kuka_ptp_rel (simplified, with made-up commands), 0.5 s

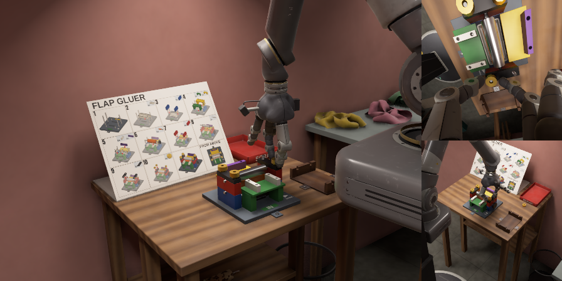R joints -6 33 -22 118 11 38 -14, 521 -103 124, 0 0 -100, 90 -43 0, 29, tips 0 -27 176, 30 117 163, 0 25 178, -30 124 157. Torso joints 797. Base. Camera -238 735 547, 74 -60 -32, -64 -77 -4

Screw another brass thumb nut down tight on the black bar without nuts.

PTP_REL {A1 12.79, A2 -1.63, A3 15.00, A4 0.16, A5 -14.19, A6 -1.90, A7 -48.97}
GRIP(29.5)
SET_index({index_x 0.0, index_y 3.7, index_z -2.8})
